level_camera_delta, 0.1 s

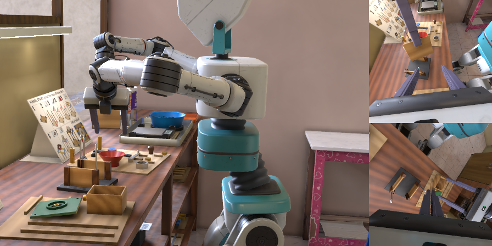R -250 306 1738, 10 85 -51, 27 -52 -81, 4. L -222 345 1644, 1 78 63, 100 0 -2, 76. Base. Camera 573, 1 19 98, 100 -3 0

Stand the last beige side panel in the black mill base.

R480493505508484504496 L488522465481501501460 B500500500
